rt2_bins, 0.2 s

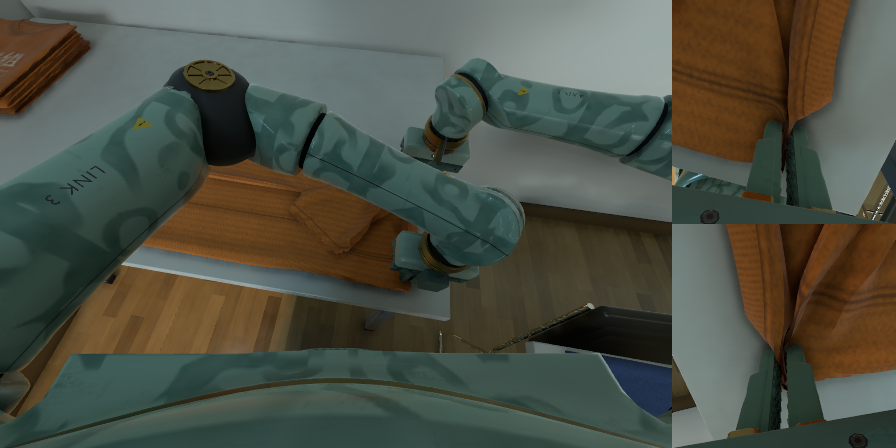R 509 -168 16, 2 10 -99, 15 98 11, 7. L 304 -130 16, 2 11 -99, -16 -98 -11, 6. Base. Head 0 63. Camera 172 0 472, 46 0 -89, 0 -100 0

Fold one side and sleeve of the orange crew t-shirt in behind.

0 128 128 128 128 128 128 240 128 128 128 128 128 128 241 128 128 128 128 128
